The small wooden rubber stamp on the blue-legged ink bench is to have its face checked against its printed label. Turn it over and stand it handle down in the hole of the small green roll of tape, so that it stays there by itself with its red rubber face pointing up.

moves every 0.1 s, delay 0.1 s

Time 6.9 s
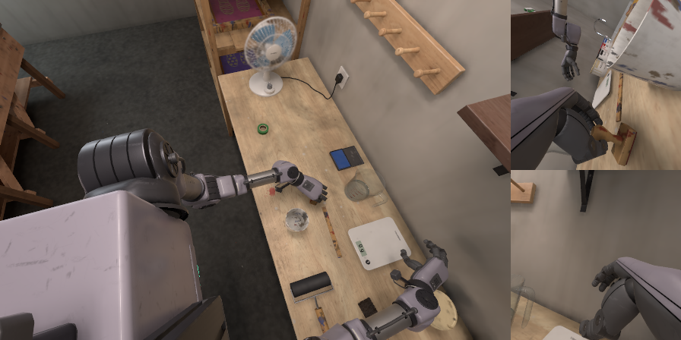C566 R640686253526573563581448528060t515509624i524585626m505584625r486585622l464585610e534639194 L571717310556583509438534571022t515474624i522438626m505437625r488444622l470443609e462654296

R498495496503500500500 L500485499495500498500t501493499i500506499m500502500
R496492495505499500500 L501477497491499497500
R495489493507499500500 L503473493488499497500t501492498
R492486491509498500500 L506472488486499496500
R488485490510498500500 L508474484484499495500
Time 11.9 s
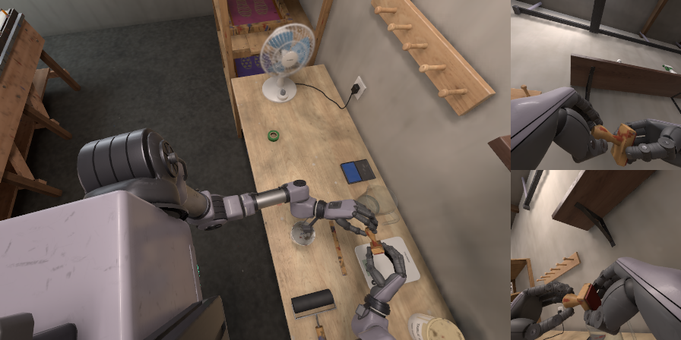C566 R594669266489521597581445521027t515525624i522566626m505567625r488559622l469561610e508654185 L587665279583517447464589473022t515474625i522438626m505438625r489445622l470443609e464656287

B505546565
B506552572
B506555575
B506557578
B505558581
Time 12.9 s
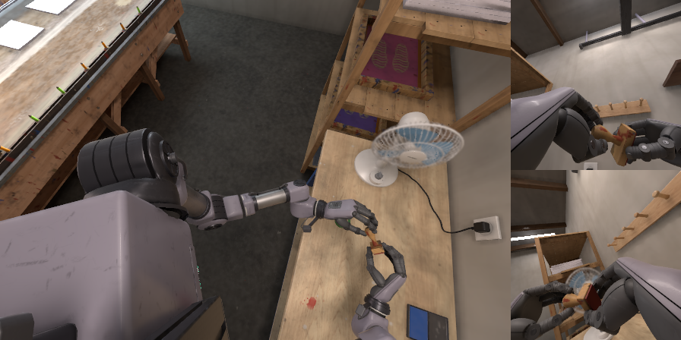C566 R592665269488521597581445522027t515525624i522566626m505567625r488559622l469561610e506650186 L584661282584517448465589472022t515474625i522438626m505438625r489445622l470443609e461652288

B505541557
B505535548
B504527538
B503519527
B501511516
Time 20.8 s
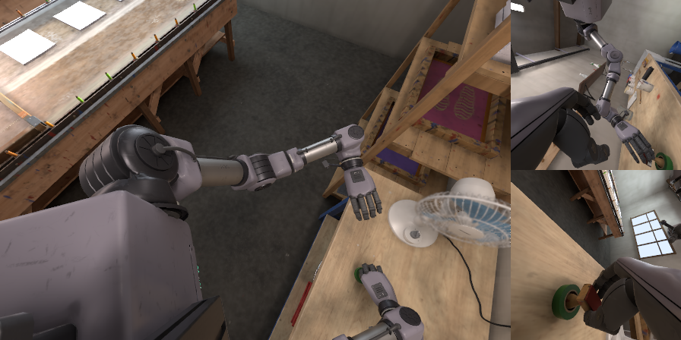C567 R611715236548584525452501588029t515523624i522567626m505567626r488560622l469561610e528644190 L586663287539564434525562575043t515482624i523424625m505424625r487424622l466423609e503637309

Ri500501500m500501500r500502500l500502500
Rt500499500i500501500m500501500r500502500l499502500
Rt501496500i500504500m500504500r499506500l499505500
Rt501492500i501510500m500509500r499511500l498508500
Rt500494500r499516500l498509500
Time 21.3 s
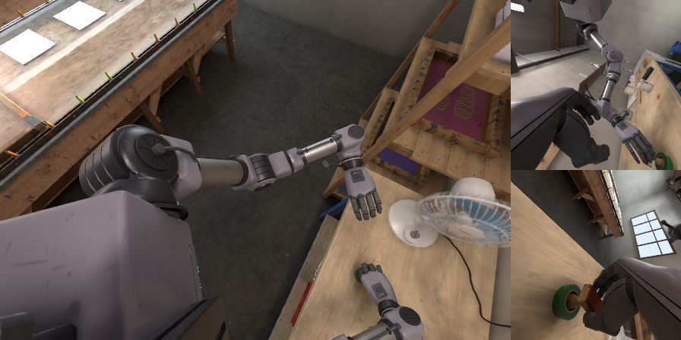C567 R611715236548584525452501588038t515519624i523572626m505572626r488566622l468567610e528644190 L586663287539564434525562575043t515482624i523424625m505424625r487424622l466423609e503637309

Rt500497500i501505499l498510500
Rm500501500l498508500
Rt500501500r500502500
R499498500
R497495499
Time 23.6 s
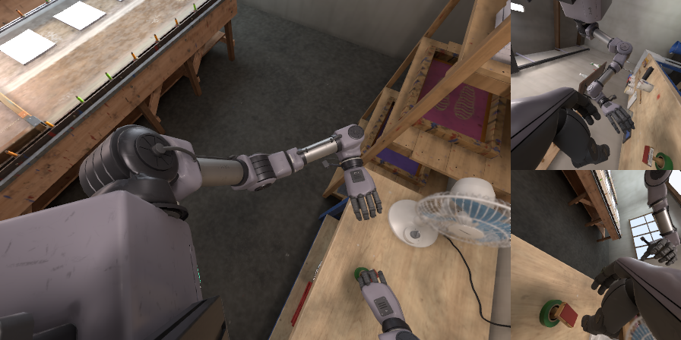C567 R598691230548584525452501588045t515517624i523577625m505577626r486578622l466578610e511652185 L586663287539564434525562575043t515482624i523424625m505424625r487424622l466423609e503637309

done
